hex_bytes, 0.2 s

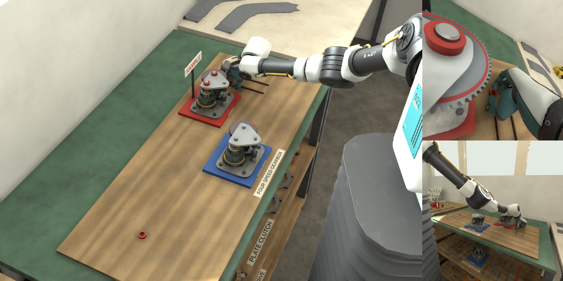R 75 1067 1351, 0 100 0, -56 0 83, 7, tips 18 32 106, 19 63 107, 6 44 67, -10 40 59, -21 40 54. Camera 1074, 0 70 71, 100 -1 0

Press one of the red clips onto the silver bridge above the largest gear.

7FD7FD7F3800800800FFF8008008008008008008008017E880180C7F77FE8047EE
